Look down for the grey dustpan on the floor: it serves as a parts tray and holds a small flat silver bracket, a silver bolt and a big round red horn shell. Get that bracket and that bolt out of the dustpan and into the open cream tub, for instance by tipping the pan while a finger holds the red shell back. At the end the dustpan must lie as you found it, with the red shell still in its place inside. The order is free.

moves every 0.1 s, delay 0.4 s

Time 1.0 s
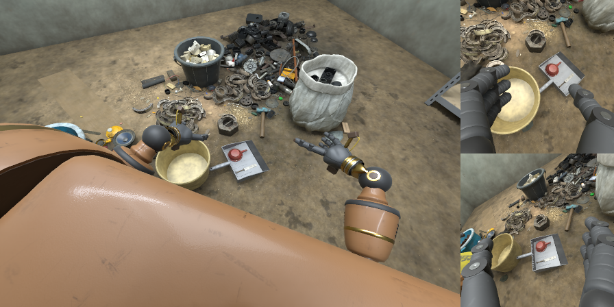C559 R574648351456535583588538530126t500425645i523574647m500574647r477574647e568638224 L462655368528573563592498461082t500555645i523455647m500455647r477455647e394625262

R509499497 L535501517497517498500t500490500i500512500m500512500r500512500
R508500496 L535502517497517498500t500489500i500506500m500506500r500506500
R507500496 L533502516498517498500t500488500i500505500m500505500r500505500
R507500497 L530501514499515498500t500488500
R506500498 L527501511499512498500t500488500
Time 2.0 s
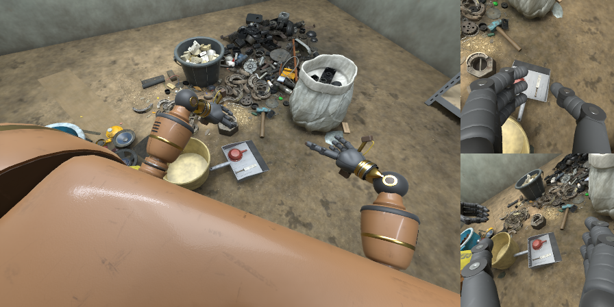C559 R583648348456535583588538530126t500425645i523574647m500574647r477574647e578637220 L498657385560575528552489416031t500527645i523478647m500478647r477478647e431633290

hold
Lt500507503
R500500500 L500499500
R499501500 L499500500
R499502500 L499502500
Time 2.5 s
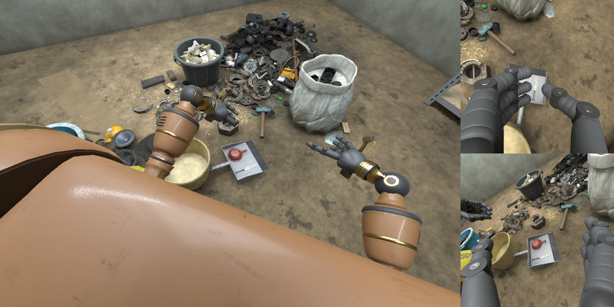C559 R584648348456535583588538530126t500425645i523574647m500574647r477574647e579636220 L502657386563574523547488413016t500517643i523483645m500483645r477483645e436632294

R499506500e500507500 L499506500e499506500
R500510500e500512500 L500510500e500512501
R500514500e501516500 L500514500e500516501
R501517500e501518500 L500517500e500518500
R501522500e500520499 L501522500e501520500
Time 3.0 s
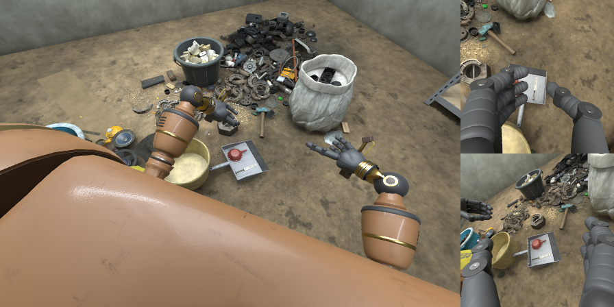C559 R583648348456535583587538530126t500425645i523574647m500574647r477574647e578636220 L502658386563574524547488413025t500522645i523479646m500479646r477479646e436632294

R501525500e499521499 L501525500e501521499
R500524499e499521499 L500524500e501521499
R500522500e499521500 L500522500e500521499
R500520500e500521500 L500520500e500521500
R500519500e500521500 L500520500e500521500
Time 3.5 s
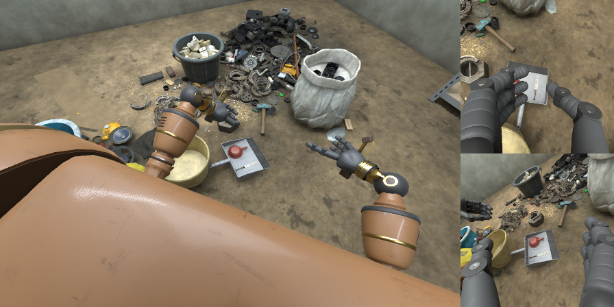C559 R584649348456535583588538530126t500425645i523574647m500574647r477574647e578635220 L502658386563574523547488413026t500522645i523479646m500479646r477479646e436631294

R500520500e500521500 L500520500e500521500
R500521500e500521500 L500520500e500521500
R500520500e500521500 L500519500e500521500
R500520500e500521500 L500520500e500521500
R500521500e500521500 L500521500e500521500
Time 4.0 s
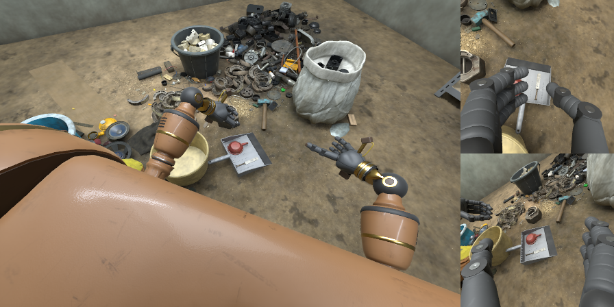C559 R584649348456535583588538530126t500425645i523574647m500574647r477574647e578635220 L502659386563574523547488413026t500522645i523479646m500479646r477479646e436631294

R500520499e500521499 L500521499e500521499
R499519499e500521499 L499520499e499521499
R500520500e500521500 L500519500e500520500
R500521501e500520500 L501520500e501520501
R501519501e501520501 L501519501e502520501
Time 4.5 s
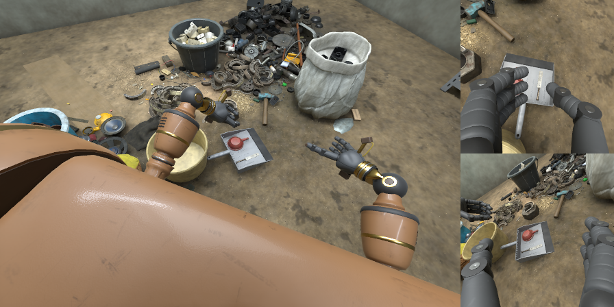C559 R584650348456535583587538530126t500425645i523574647m500574647r477574647e578635220 L502659386563574523547488413026t500522645i523479646m500479646r477479646e436631294

R501519500e501520500 L501520501e501520501
R501520500e500520500 L500520500e500520500
R500519500e500520500 L500519500e500520500
R499520499e499521499 L499520499e499520499
R499520499e499521499 L499520499e499520499
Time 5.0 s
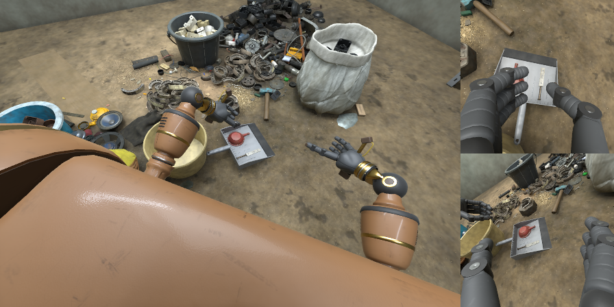C559 R584649348457535583588538530126t500425645i523574647m500574647r477574647e578635220 L502659386563574523547488413026t500522645i523479646m500479646r477479646e436631294

R499520500e500520500 L500520500e499520500
R500518500e500520500 L500519500e500520500
R500519500e500520500 L500519500e500520500
R500519500e500520500 L500519500e500520500
R500519500e500520500 L500519500e500520500
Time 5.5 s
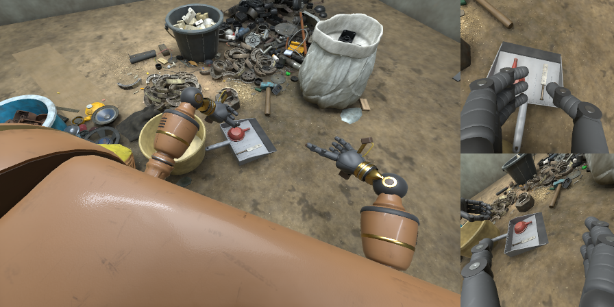C559 R584650348456535583588538530126t500425645i523574647m500574647r477574647e578635219 L502659386563574523547488413026t500522645i523479646m500479646r477479646e436631294

R500516500e501520500 L500516500e499520501
R500513500e502519500 L500512500e499519501
R500508500e501513500 L500508500e500512501
R500504500e500505500 L500504500e500505500
hold
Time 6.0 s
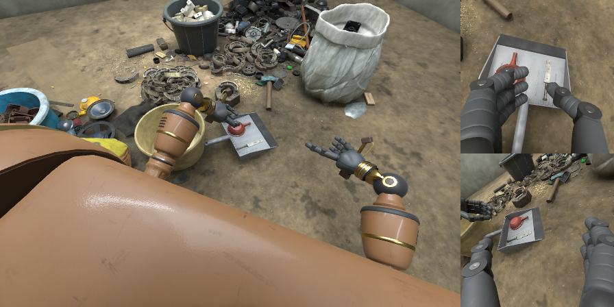C559 R584649348456535583588538530126t500425645i523574647m500574647r477574647e578635220 L502659386563574523547488413026t500522645i523479646m500479646r477479646e436631294

hold
hold
L506503500499501504500
L513506500498502508500
L519509500497502511500
L521512499496503513500
